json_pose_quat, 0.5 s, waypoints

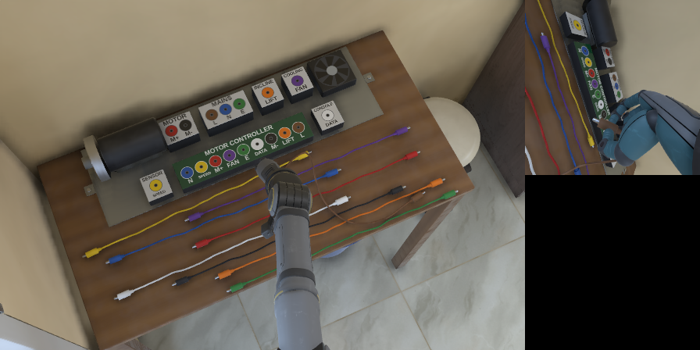R 570 -149 151, 4 -37 -93, 97 24 -6, 2, tips 15 28 90, 17 48 92, 5 38 52. Base. Camera 153 65 1424, 32 -14 -94, -41 -91 -1
{"arm": {"position": [0.570, -0.149, 0.151], "rotation": [0.130, 0.599, 0.778, -0.140], "gripper": 0.002, "thumb": [0.015, 0.028, 0.090], "index": [0.017, 0.048, 0.092], "middle": [0.005, 0.038, 0.052]}, "base": [0.000, 0.000, 0.000]}

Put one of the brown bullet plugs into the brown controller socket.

{"arm": {"position": [0.632, -0.257, 0.157], "rotation": [0.307, 0.527, 0.760, -0.224], "gripper": 0.000, "thumb": [0.017, 0.040, 0.084], "index": [0.018, 0.036, 0.085]}}
